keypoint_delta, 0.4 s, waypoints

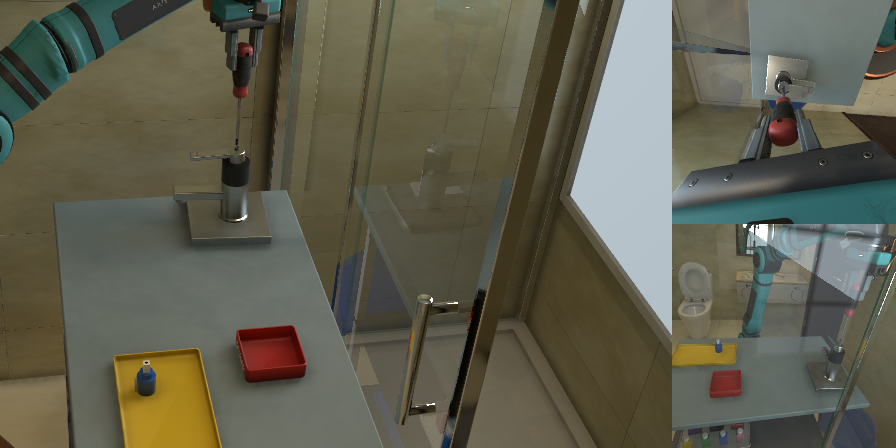R -67 905 1729, -1 100 0, -85 0 -53, 31. Base. Camera 2104, 6 58 81, 99 -11 0

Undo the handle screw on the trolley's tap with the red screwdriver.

R501501500496499455508499546 B500500500
